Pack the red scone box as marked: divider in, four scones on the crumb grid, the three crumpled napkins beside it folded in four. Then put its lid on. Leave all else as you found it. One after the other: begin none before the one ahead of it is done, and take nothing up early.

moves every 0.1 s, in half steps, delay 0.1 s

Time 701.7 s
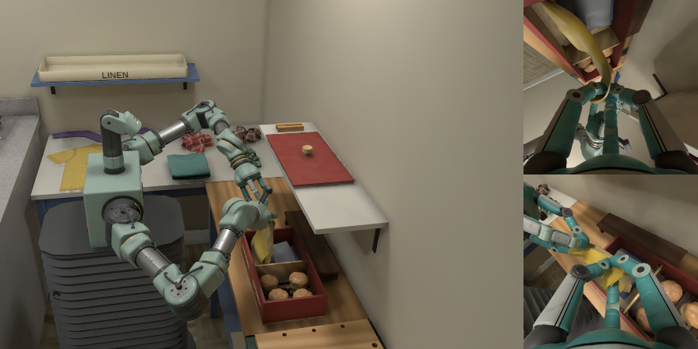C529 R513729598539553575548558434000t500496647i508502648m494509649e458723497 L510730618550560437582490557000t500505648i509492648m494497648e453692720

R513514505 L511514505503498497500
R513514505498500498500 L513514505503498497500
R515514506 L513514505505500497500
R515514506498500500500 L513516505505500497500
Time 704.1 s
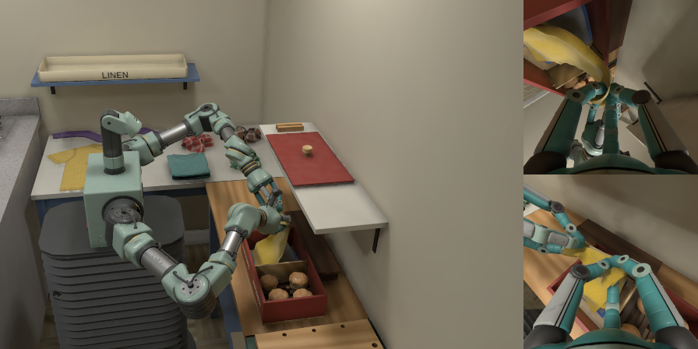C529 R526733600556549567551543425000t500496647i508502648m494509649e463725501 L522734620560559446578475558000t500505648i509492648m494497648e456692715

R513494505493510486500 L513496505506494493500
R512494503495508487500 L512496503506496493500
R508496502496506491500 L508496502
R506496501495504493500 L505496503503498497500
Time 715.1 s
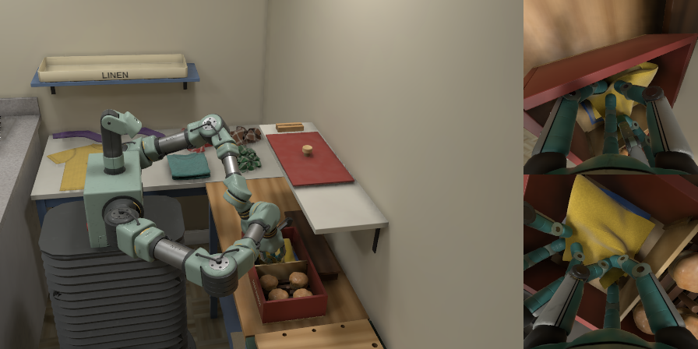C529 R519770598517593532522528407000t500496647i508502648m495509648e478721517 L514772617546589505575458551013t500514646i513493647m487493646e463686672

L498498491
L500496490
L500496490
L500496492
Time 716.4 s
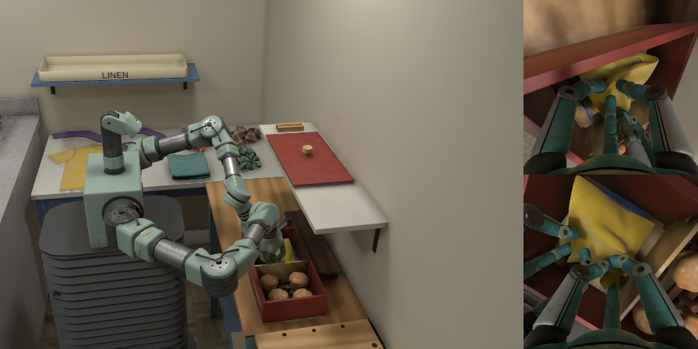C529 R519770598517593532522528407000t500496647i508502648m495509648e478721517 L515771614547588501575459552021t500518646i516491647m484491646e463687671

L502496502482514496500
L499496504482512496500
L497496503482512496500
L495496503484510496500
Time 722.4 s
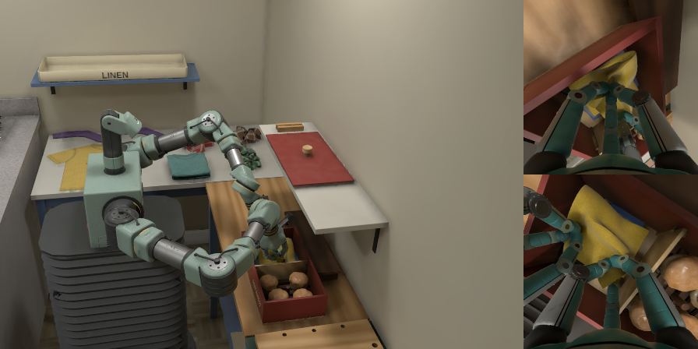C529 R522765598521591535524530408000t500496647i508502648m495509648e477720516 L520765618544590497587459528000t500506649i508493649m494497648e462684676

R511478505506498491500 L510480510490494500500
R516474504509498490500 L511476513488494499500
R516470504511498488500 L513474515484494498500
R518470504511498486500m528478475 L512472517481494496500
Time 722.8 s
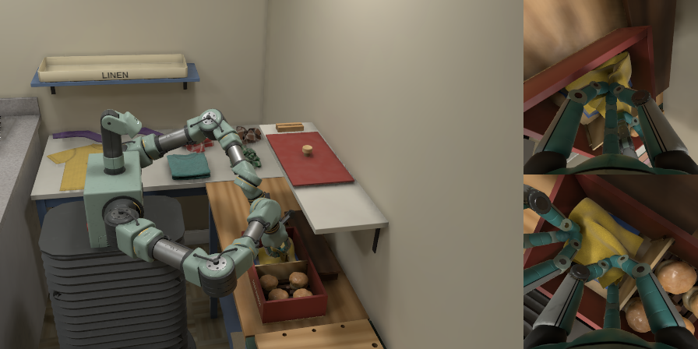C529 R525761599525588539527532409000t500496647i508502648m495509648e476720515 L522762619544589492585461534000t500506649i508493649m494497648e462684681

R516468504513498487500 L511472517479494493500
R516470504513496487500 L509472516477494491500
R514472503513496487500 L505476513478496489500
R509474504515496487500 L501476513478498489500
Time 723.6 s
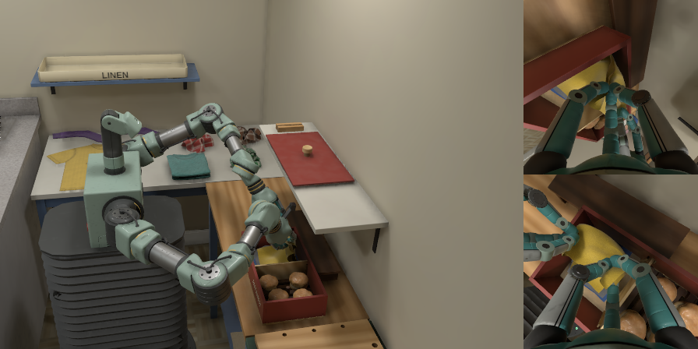C529 R529753600536577553536541416000t500496647i508502648m495509648e473722511 L525754623554580473580462547000t500506648i508493649m494497648e460685696

R500472500517496488500 L496476509475502492500e491518547
R496472499517496488500 L494474509475502492500e491522549
R492468498517496488500 L492472508475502494500e491524549
R486466499517498488500 L486470507476502497500
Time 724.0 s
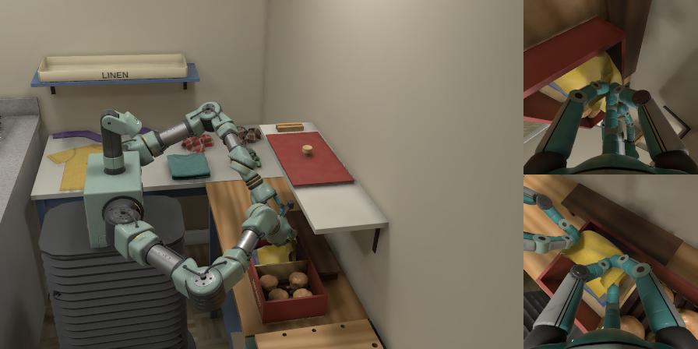C529 R529748600540568561541547422000t500496647i508502648m495509648e469724507 L524750624557573461579466552000t500506648i508493649m494497648e458688705

R482466498516498485500 L482468506478504499500
R480466497513498487500 L481468504477504501500
R478468497513498489500 L479468503479502501500
R478468497512498492500 L477470501481502502500
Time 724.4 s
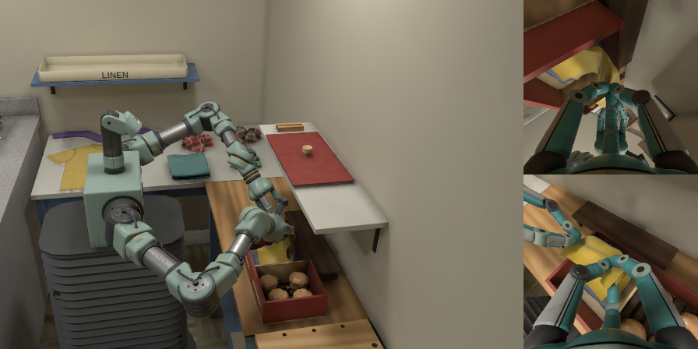C529 R526742600544558568546550427000t500496647i508502648m495509648e464726502 L522744624556566450580474555000t500505648i508493649m494498648e455691715

R478470497512498494500 L477470501484502500500
R477470495509496498500 L478470499483502502500
R476468497508496500500 L477470501483502502500
R476468497506496501500 L476470499485502505500
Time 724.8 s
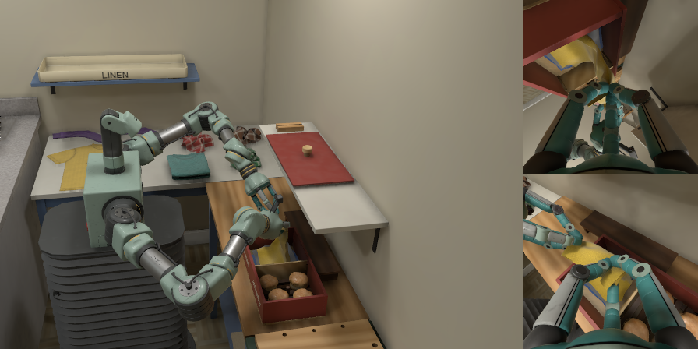C529 R523738599545553572548553430000t500496647i508502648m495509648e462726500 L519740624555562444580480556000t500505648i508493649m494497648e454693719

R476468497506498501500 L474472498487502505500
R476470497506498501500 L474472498487502505500
R475470494505498503500 L474472498487502505500
R474470496 L474472498488502506500
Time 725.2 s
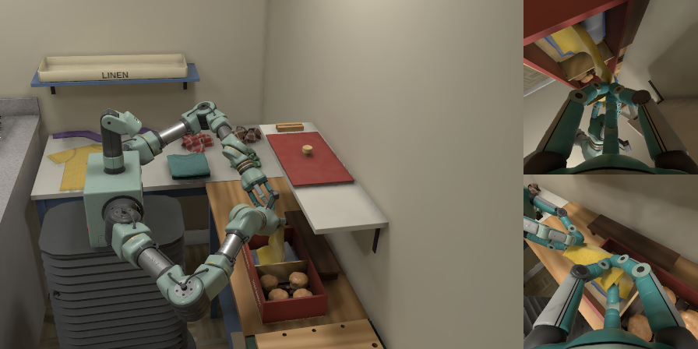C529 R519732598543551575548557433000t500496647i508502648m495509648e459724497 L514735623552558437581488557000t500505648i508493649m494497648e452694723

R474470496502498502500 L476472497491502504500e490490508
R474470498500498502500 L474472496493504505500e491488504
R474472496499498504500 L472472496e491488504
R472472496501498506500 L472472496495504503500e492492506
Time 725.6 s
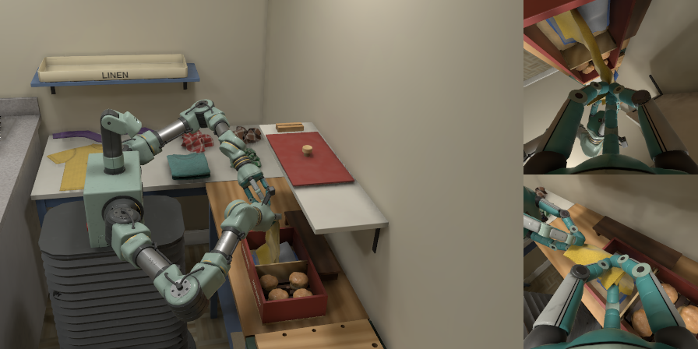C529 R515727597541551575548558434000t500496647i508502648m495509648e458723496 L510730623550556434583493556000t500505648i508493649m494497648e450692725

R472472496500500508500 L472472496495502503500e492492506
R472470496500500508500 L472472496495502503500
R474470496500500510500 L472472496497502503500
R478466497498498508500 L476470497497502503500
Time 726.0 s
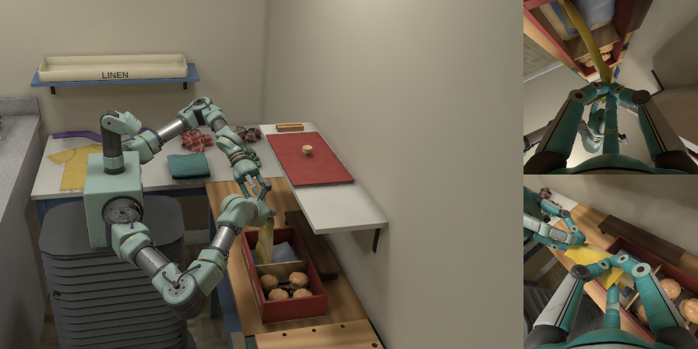C529 R511724596539553575546560434000t500496647i508502648m495509648e457721496 L506727622548556432583495555000t500505648i508493649m494497648e448691725

R480466497498498508500 L480466497497502503500
R484464498499498506500 L484466498499502504500
R486464499499498506500 L486464499
R490464500 L488466499500502502500
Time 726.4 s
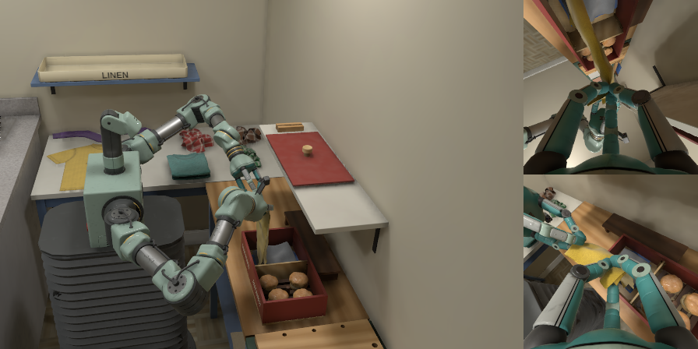C529 R508718596535555575543562434000t500496647i508502648m495509648e458718497 L503721621546556431584498554000t500505648i508493649m494497648e447687726

R492468500 L490468500
R493474503500498502500 L494476501
R493482503 L496482501
R496488501 L496488501
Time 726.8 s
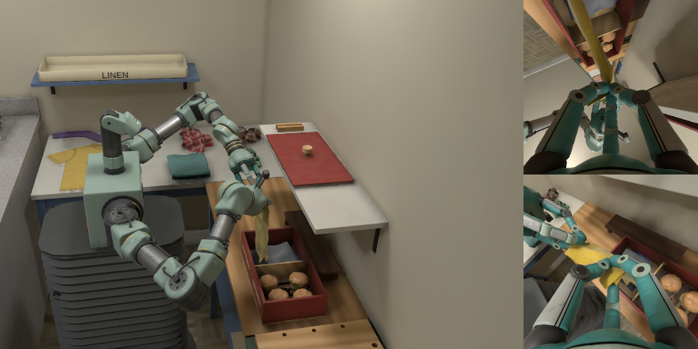C529 R507714596534556576543562435000t500496647i508502648m495509648e459716497 L502717621545556431584498554000t500505648i508493649m494497648e446686726

hold
hold
hold
hold
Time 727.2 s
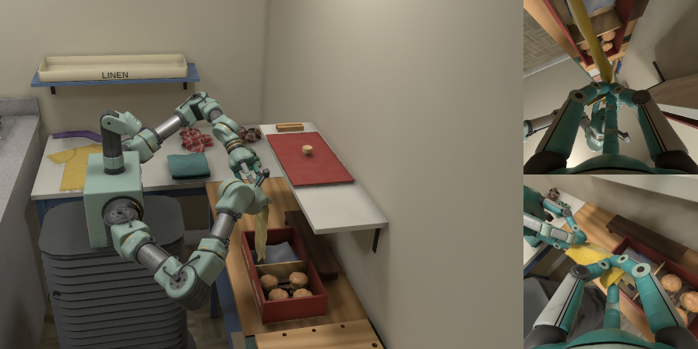C529 R507713595534556576543562435000t500496647i508502648m495509648e459716498 L502716621545556431584498554000t500505648i508493649m494497648e446685726

hold
hold
hold
hold
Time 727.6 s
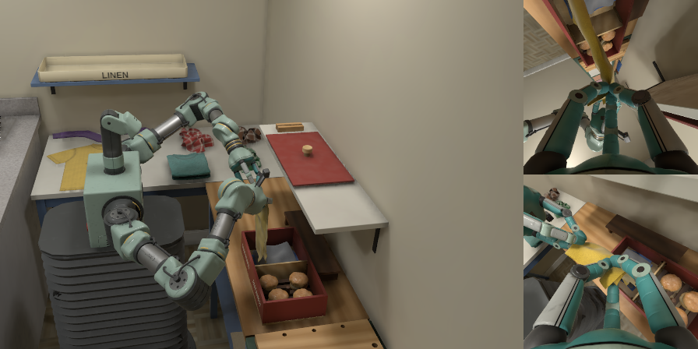C529 R507713595534556576543562435000t500496647i508502648m495509648e459716498 L502716621545556431584498554000t500505648i508493649m494497648e446685726

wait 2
R497500503 L498500502
R497504503 L496504501
R497510503 L496510501
R495514503 L495516503
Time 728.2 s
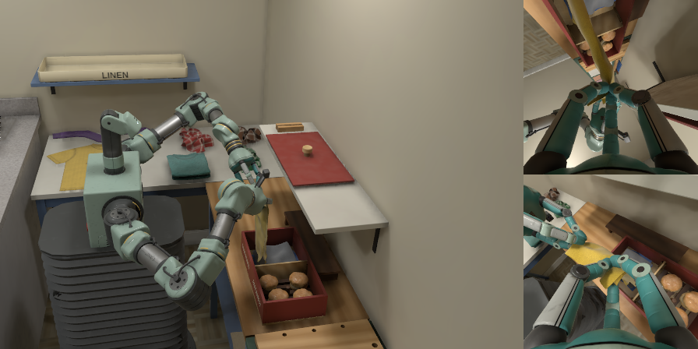C529 R507714596534556576543562435000t500496647i508502648m495509648e459716498 L502717621545556431584498554000t500505648i508493649m494497648e446686726

R495518503 L495520503
R495520503 L497522503
R497522503 L497522503
R499522504500502498500 L499522504
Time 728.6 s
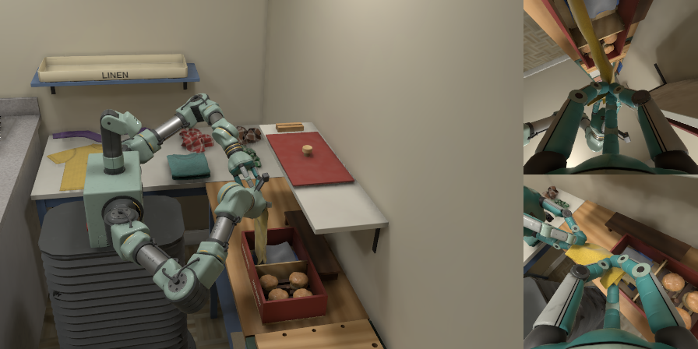C529 R507718596534556576543562435000t500496647i508502648m495509648e458718497 L502721621545556431584498554000t500505648i508493649m494497648e446688726

R503522505501502496500 L503522505502498498500
R505520505501502494500 L507520506504498499500e505502495
R509518506502502492500 L509518504505498497500
R511516505500502492500 L511516505503498495500
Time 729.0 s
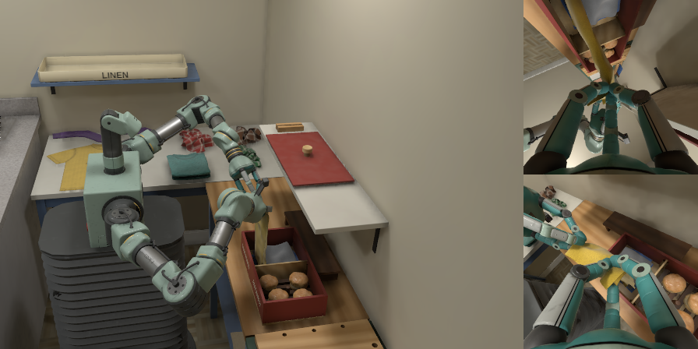C529 R508721596536555576544562435000t500496647i508502648m495509648e457719496 L503724622546557432584497554000t500505648i508493649m494497648e447689726

R515516506498502489500 L513516505503496495500
R517512506498500489500 L513514505503496495500
R517512508498500489500 L515512506503496495500
R517512506498502491500 L515512506503496495500
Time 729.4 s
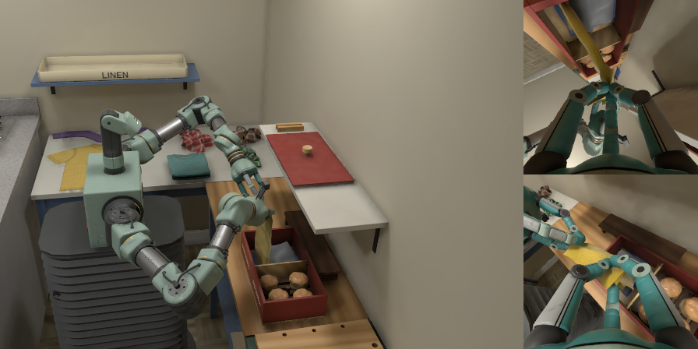C529 R511724597539553575547559434000t500496647i508502648m495509648e457721496 L506727622549557434583494556000t500505648i508493649m494497648e448689726

R517512506496504491500 L517512506503498495500
R517512506496504491500 L515512506506498493500
R517512508496504489500 L515512506506498493500
R517512508496504489500 L515510506508498494500
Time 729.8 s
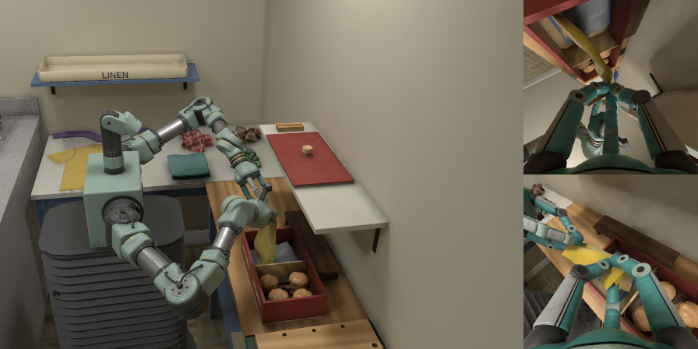C529 R514727598543553573549555432000t500496647i508502648m495509648e459722497 L509730623552557436582489557000t500505648i508493649m494497648e449690725

R517510508496504489500 L518510504508498494500
R517510508496504491500 L518510504508498494500
R519510506496504491500 L518510504506498493500
R519510506496506491500 L517510506505498495500
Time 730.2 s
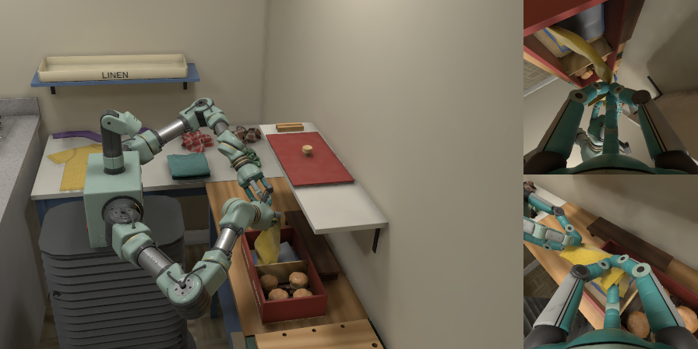C529 R518729599549551571550550429000t500496647i508502648m495509648e460723498 L513732624555558439580483557000t500505648i508493649m494497648e450691723

R519508506496506489500 L517510506505498495500e507500489
R517508508496506489500e509500506 L517510506505496495500
R517508508496506489500 L518508504505496495500
R519508506494508488500 L518508504505496495500
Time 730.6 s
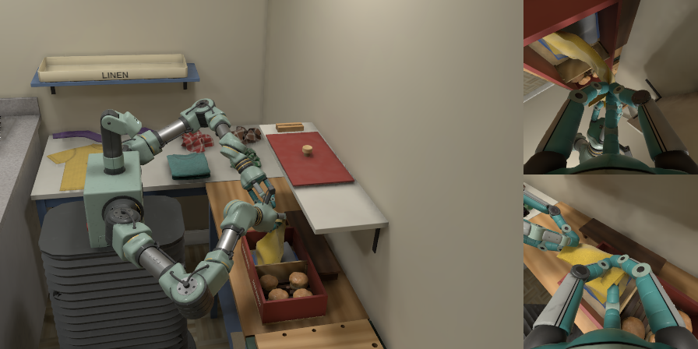C529 R522731600554550568551545427000t500496647i508502648m495509648e462723499 L517735625558558442579479558000t500505648i508493649m494497648e451691721

R519508506494508488500 L518506504505496495500
R519508506494508488500 L519508506505496495500
R517506506496506489500 L517506506505496497500
R515504506496506489500 L515506506505496497500
